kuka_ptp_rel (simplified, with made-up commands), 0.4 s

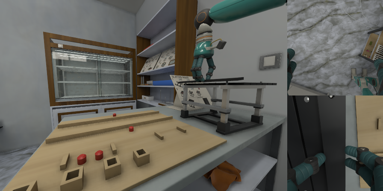R joints 83 131 -63 105 110 -93 -66, 291 -579 215, -3 -11 -99, 41 90 -12, 31, tips 0 -25 146, 12 23 146, -12 23 147. L joints 148 23 105 74 67 95 -155, 510 464 355, 26 0 -97, -1 -100 0, 126, tips 0 75 145, 12 -74 147, -12 -74 147. Torso joints 440. Base. Head -46 6. Camera 168 -66 183, 69 -71 -10, -72 -70 0

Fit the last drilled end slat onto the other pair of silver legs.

R: PTP_REL {A1 -0.32, A2 0.23, A3 -1.21, A4 0.90, A5 -0.18, A6 1.67, A7 0.19}
R: GRIP(16.0)
